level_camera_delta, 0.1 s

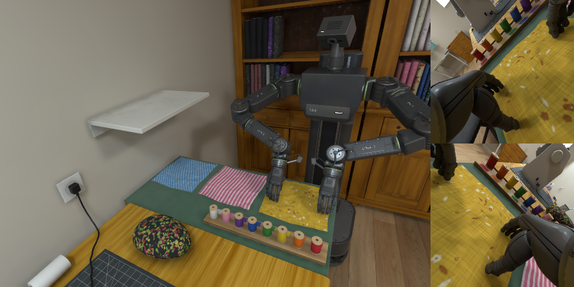R 211 659 787, 0 100 0, -45 0 -89, 66, tips 13 0 104, 17 79 106, 4 79 105, -10 79 102, -23 80 90. L 363 657 705, 0 100 0, 53 0 85, 66, tips 13 0 105, 18 -79 105, 3 -79 105, -10 -79 102, -23 -80 90. Base. Camera 673, -4 45 89, 100 9 0

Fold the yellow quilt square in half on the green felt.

R499504499500500500501t500500500m500500500r500500500l500501500 L500503500500500500499t500500500m500500500r500500500l500500500 B500500500
